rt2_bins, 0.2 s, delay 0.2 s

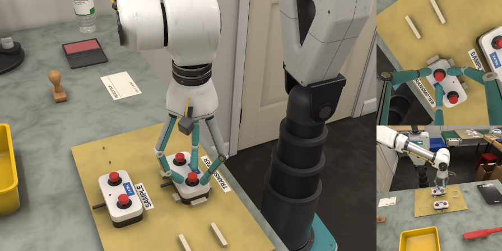R 374 206 62, 0 1 -100, 59 -81 0, 33, tips 0 -23 200, 20 12 200, -20 11 200. Camera 541 722 587, -23 -76 -61, -95 30 -1

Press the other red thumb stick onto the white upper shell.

0 128 128 129 128 128 128 211 128 128 128 128 128 128 128 128 128
